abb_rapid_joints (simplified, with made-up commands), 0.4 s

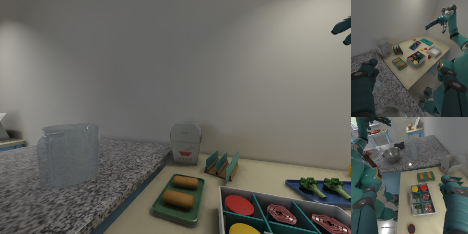R joints 41 75 15 118 131 -83 76, 340 -207 347, 13 83 -53, 96 -24 -13, 126, tips 0 -75 146, 12 74 147, -12 74 147. L joints -7 81 67 127 138 -73 81, 275 271 389, 44 -78 -44, -84 -53 9, 126, tips 0 75 145, 12 -74 147, -12 -74 147. Torso joints 480. Base. Head 7 4. Camera 200 11 221, 99 11 -6, 11 -99 0
T_ROB_R: MoveAbsJ [40.9,74.9,14.6,117.8,130.6,-82.7,75.7], v10, fine, tool0;
T_ROB_R: g_MoveTo 126.1;
T_ROB_R: Set_thumb [0.0,-74.9,145.6];
T_ROB_R: Set_index [11.5,73.6,146.7];
T_ROB_R: Set_middle [-11.5,73.6,146.7];
T_ROB_L: MoveAbsJ [-7.1,81.5,66.8,126.8,137.7,-72.6,81.5], v10, fine, tool0;
T_ROB_L: g_MoveTo 126.1;
T_ROB_L: Set_thumb [0.0,75.1,145.4];
T_ROB_L: Set_index [11.5,-74.1,146.5];
T_ROB_L: Set_middle [-11.5,-74.1,146.5];
Set_torso [479.7];
Set_base [0.0,0.0,0.0];
Set_head [6.5,3.7];

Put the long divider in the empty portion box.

T_ROB_R: MoveAbsJ [40.9,74.9,14.6,117.8,130.5,-82.6,75.8], v40, fine, tool0;
T_ROB_L: MoveAbsJ [-7.0,81.6,66.8,126.7,137.8,-72.7,81.4], v40, fine, tool0;
Set_base [3.9,7.1,1.3];
